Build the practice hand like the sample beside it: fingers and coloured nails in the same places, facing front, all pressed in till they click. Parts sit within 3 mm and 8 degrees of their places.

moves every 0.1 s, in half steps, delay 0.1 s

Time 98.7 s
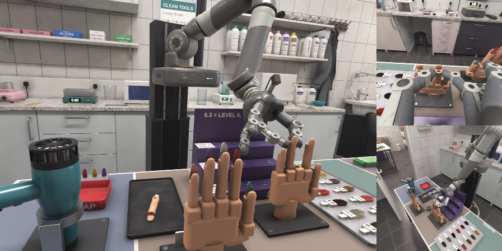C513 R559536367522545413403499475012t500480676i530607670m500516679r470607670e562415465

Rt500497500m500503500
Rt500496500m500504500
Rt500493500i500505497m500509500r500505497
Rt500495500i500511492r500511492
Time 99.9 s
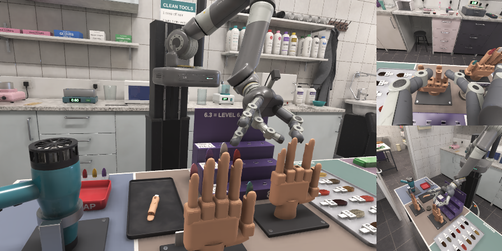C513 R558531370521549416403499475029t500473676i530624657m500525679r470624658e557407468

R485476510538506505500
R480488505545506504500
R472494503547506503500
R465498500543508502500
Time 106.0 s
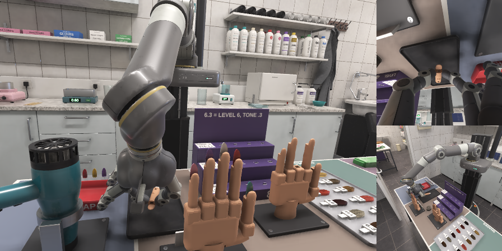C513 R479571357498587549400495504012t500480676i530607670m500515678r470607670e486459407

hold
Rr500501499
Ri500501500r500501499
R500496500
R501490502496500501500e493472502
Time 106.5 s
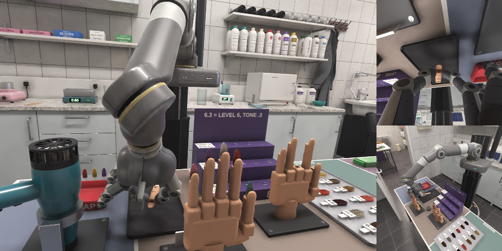C513 R479571357498587550400495504012t500480676i530607670m500515678r470607670e486459407

R507480504487498501500
R516468509479498500500t500504498m500493497
R527462514475498499500t500505498i500497501m500492497r500498502
R540458520471496500500t500506498i500496502m500490496r500495503
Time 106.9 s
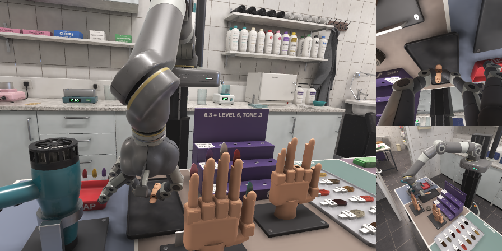C513 R481566358497592539400496504011t500481676i530607670m500515678r470607670e487439410

R549456524467494499500t500507498i500494503m500489496r500492504
R561454528463492498500t500507497i500492504m500488495r500493504
R568452530461490497500t500508497i500492504r500493503
R576452532461488497500
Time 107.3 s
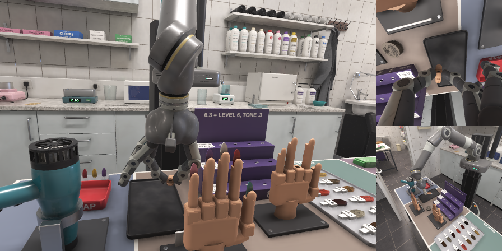C513 R493557363497599514400497499010t500481676i530600674m500515678r470600674e492413423

R581452531461488497500t500506498i500497502m500490496r500496502
R583452530459490497500t500505498i500498501m500491496
R582454527460490495500t500504499m500492497
R575462523464490494500i500503499m500493498r500503499
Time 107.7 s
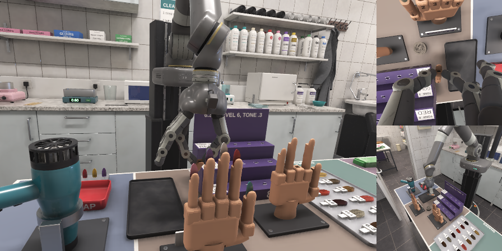C513 R511546369500598483400498492011t500481676i530595676m500515678r470596676e503395439

R564468518470494496500t500503499i500507497m500494498r500506497
R558472514472494496500t500504498i500507496m500493497r500507496
R559474512473494494500t500503499i500506496m500494498r500507496
R559476512473496494500t500504499i500505497
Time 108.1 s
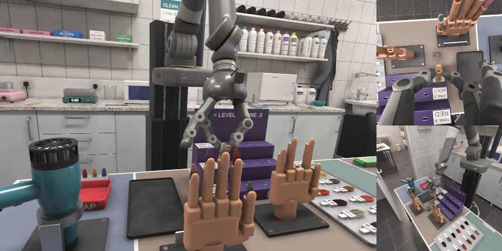C513 R526539373505592460401499486011t500481676i530601673m500515678r470601673e515389450

R559474512473498494500r500504498
R569472513469496493500m500493497r500502499e567500550
R577472514462496494500t500505498i500499501m500491496r500499501e566506546
R582474513458498492500t500506498i500495503m500490496r500495503e575518542
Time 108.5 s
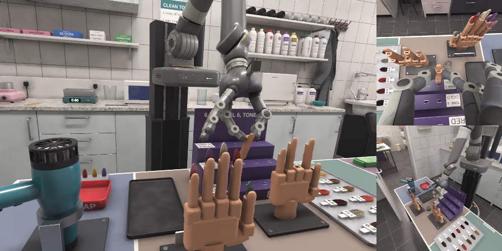C513 R541532375511580441401501483011t500481676i530606671m500515678r470605671e530389461

R584478511455498491500t500507498i500493504m500489496r500493503e585532537
R581484508451498490500t500508497m500488495r500494503
R569492505451498490500i500495502r500495502
R550500493460496493500r500496502
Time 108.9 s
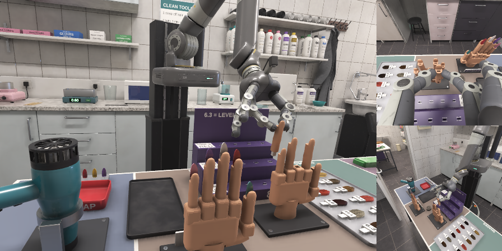C513 R558527377517554418402502481010t500481676i530599674m500515678r470599674e548398467

R529508477474496495500i500496501
R514510473488498497500
R506508479
R501504490498500499500t500507498i500499501m500489496
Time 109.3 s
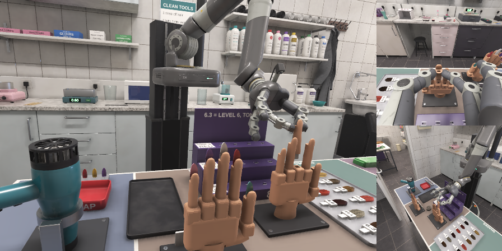C513 R564528372520540411402501479010t500481676i530595676m500515678r470595676e555406464

Rt500504498m500492497
R500500500t500503499i500505498m500494498r500504498
Ri500508496r500507497
Ri500509495r500509496
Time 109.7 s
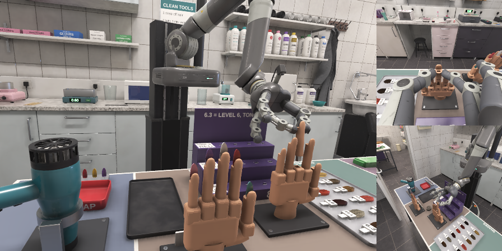C513 R564528371520539410402501479011t500481676i530596675m500515678r470597675e555407464

R500504500i500507496r500507496
R500508500
R500514500498500499500i500504498r500503498
R498518501
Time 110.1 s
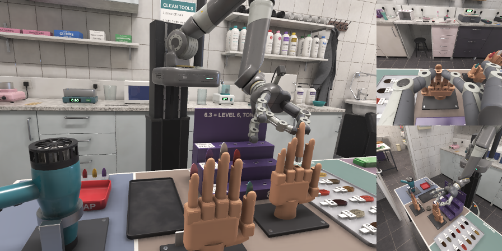C513 R565529371520539410402502479011t500480676i530604671m500515678r470605671e556409463

R498516501
R500510500
R500506500
hold
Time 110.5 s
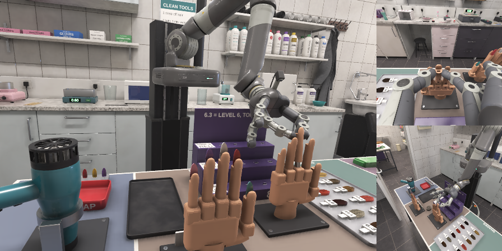C513 R564532372520539410402501479011t500480676i530607670m500515678r470607670e558411462

hold
R500502500
R500504500
R500504500
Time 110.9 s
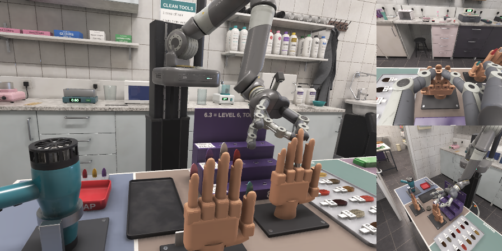C513 R564533372520539410402501479011t500480676i530607670m500515678r470607670e558412462

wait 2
Rt500503499m500496498r500501500
Rt500501500m500499500r500501500
Rt500499500m500501500r500499500
Rt500498500m500502500r500499500
Rt500496500m500503500
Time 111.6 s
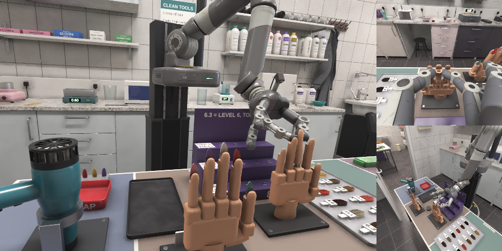C513 R564533372520539410402501479013t500480676i530607670m500516678r470606670e558412462

Rt500495500m500504500
Rt500493500i500508494m500508500r500509494
Rt500495500i500513491r500513491
Ri500513491r500513491
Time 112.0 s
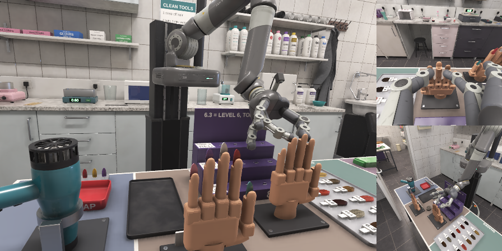C513 R564533372520539410402501479024t500474676i530610668m500522678r470610668e558412462

Ri500509493r500510492
R500498500i500506495r500506495
R500490500502500501500r500504496
R500480500506504502500r500503498
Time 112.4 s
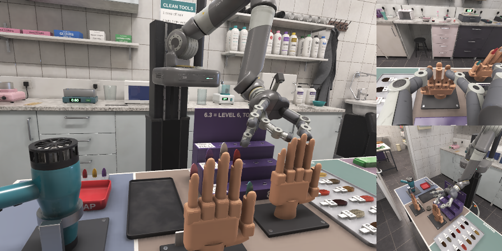C513 R564533372520539410402501479029t500472676i530622659m500525678r470622659e557411462

R501466498513512504500
R503454497522518504500i500501499
R505450495530518504500
R507454496536512506500
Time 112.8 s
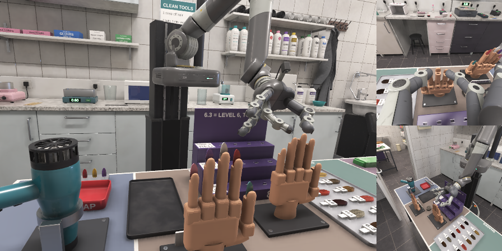C513 R565525371510550414401501489030t500472676i530624657m500525678r470625657e549398470

R508464494536506506500
R510472494536500504500e489476540
R510480494536490504500
R510486494534482505500
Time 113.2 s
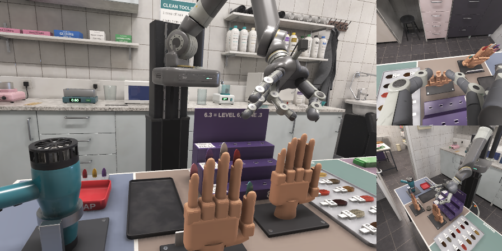C513 R566518370506571430400500491030t500472676i530624657m500525678r470624657e545391478

R507490491533472507500
R508496492535460510500
R503500488534450514500
R503504490531444515500
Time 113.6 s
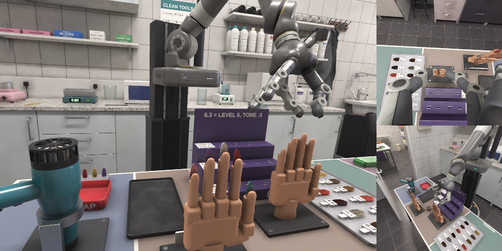C513 R569516369515587453406498466030t500472676i530625657m500525678r470624657e543391473

R504506493527440516500
R506508493522438517500
R506510493518436518500
R506512493515434519500
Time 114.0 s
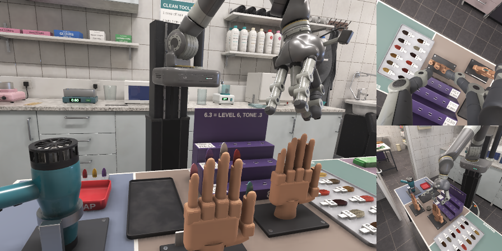C513 R570518368519596478431497427030t500472676i530625657m500525678r470624657e539395460

R506512493511434520500
R505512495509434519500
R507514498505434520500e514532473
R507516496503434519500e516530480
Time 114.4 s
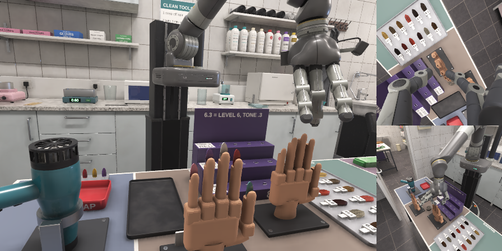C513 R571520367511599494477496403030t500472676i530625657m500525678r470624657e540402452

R509522498499438516500e513526483
R505524497499444512500
R501522498498464508500
R500516500499486502500
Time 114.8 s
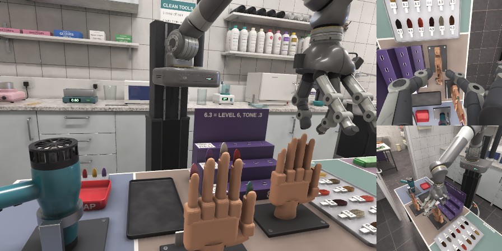C513 R572525366501600496522496402030t500472676i530625657m500525678r470624657e542407449

R501510502
hold
R500500500
hold
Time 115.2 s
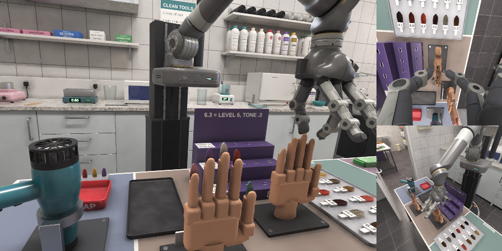C513 R572527366501600496525496403030t500472676i530625657m500525678r470624657e542407448

hold
R498506499
R498516499498498499500
R498528499
R500536500
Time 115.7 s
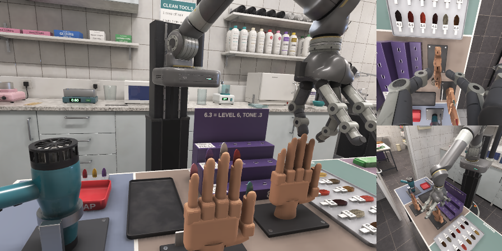C513 R572530366501600496525495403030t500472676i530625657m500525678r470624657e543408447

R500536500
R500530500
R498518499
R498510499
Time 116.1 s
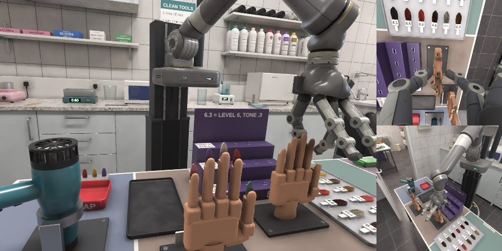C513 R572537366501600496525495403030t500472676i530625657m500525678r470624657e544411445

hold
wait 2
Rt500506500m500495500
hold
Rt500506500m500495500
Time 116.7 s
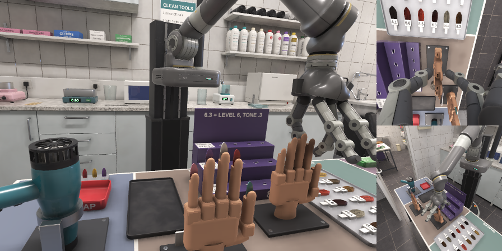C513 R572537366501600496525495403023t500475676i530625657m500522678r470624657e544412445

Rt500506500m500494500
Rt500506500m500494500
Rt500506500m500494500
Rt500505498m500492497
